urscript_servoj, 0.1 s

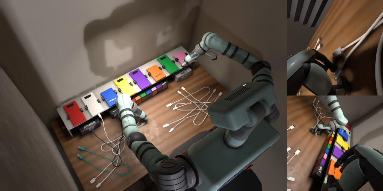R joints 46 64 -31 93 123 -86 -23, 498 -267 1043, 9 -2 -100, 26 97 0, 11, tips 14 22 90, 14 56 91, 5 37 63. L joints 50 6 -22 37 101 -114 -102, 474 56 799, 15 -27 -95, 88 48 0, 9, tips 20 -25 89, 15 -55 91, 5 -38 52. Torso joints 317. Base. Camera -61 446 2074, 44 -32 -84, -56 -83 2
servoj([0.8105, 1.1163, -0.5475, 1.6255, 2.1547, -1.4948, -0.4058]) # right
rq_move(219) # right
set_thumb([0.014, 0.022, 0.090]) # right
set_index([0.014, 0.056, 0.091]) # right
set_middle([0.005, 0.037, 0.063]) # right
servoj([0.8813, 0.1127, -0.3783, 0.6513, 1.7605, -1.9951, -1.7831]) # left
rq_move(225) # left
set_thumb([0.020, -0.025, 0.089]) # left
set_index([0.015, -0.055, 0.091]) # left
set_middle([0.005, -0.038, 0.052]) # left
set_torso([0.317])
set_base([0.000, 0.000, 0.0000])

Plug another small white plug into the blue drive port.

servoj([0.8110, 1.1160, -0.5477, 1.6246, 2.1549, -1.4952, -0.4060]) # right
servoj([0.8823, 0.1147, -0.3768, 0.6514, 1.7627, -1.9972, -1.7801]) # left
rq_move(215) # left
set_thumb([0.020, -0.022, 0.090]) # left
set_index([0.014, -0.056, 0.092]) # left
set_base([0.000, 0.000, -0.0001])
